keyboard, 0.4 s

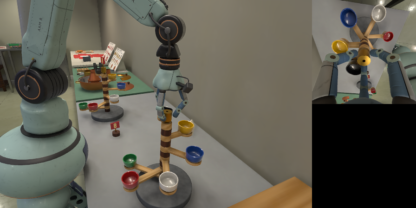R 42 267 533, 0 100 1, -100 0 -1, 35, tips 0 -26 146, 22 12 147, -22 13 146. Base. Camera 595, 1 40 92, 100 -2 0

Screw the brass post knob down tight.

> q41 z4 thumb 0 -2 0
